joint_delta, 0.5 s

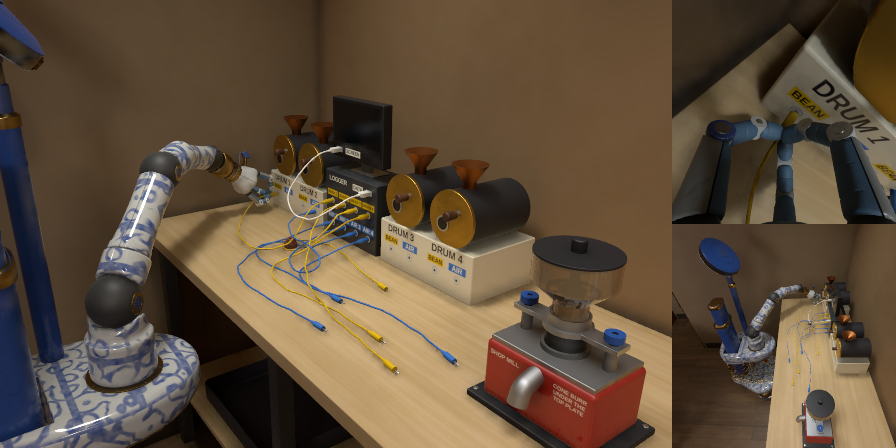R joints -46 46 2 58 -51 43 153, 662 454 46, 79 9 -61, 17 -98 7, 1, tips 0 -10 133, 4 2 130, -8 6 133. Torso joints 277. Base. Camera -171 -1164 599, 53 78 -34, 83 -56 -1

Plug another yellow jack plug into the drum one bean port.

R512524507459509507475501t500514489i487492488m518488483 B500500500
